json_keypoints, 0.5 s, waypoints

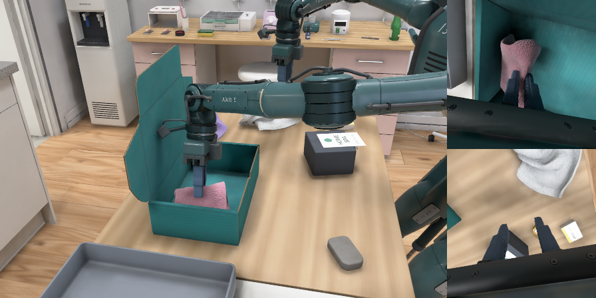R 459 -190 984, 1 0 -100, -26 -96 0, 43. L 603 244 880, 0 31 -95, 0 -95 -31, 9. Base. Camera 369 949 1411, 21 -84 -50, -97 -22 -3
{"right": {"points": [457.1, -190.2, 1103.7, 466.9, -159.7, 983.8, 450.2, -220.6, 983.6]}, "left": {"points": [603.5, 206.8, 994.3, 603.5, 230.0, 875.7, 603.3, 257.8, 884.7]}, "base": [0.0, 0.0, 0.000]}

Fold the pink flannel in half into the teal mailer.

{"right": {"points": [457.1, -190.3, 1103.7, 466.9, -159.7, 983.8, 450.3, -220.6, 983.6]}, "left": {"points": [602.8, 157.3, 965.4, 603.3, 195.4, 850.9, 603.1, 218.5, 861.4]}, "base": [-0.1, 0.0, 0.000]}
